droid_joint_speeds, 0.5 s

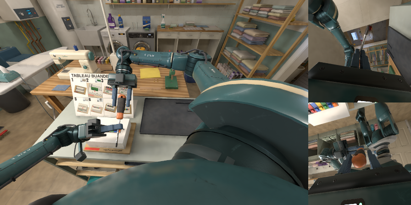R joints 80 52 -80 87 -46 96 86, 407 -187 309, -51 58 -63, -75 -66 -1, 46. L joints 69 13 -101 72 0 67 -54, 350 -129 264, -60 -79 10, 33 -36 -87, 5. Torso joints 494. Base. Head -45 44. Camera 87 -58 625, 51 -51 -70, -71 -71 0

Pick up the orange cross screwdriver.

[-0.10, -0.04, 0.02, -0.15, 0.20, 0.08, -0.09, 0.58, 0.00, 0.00, 0.00, 0.00, 0.00, 0.00, 0.00, 1.00, 0.000, 0.000, 0.000, 0.000, 0.00, 0.00]
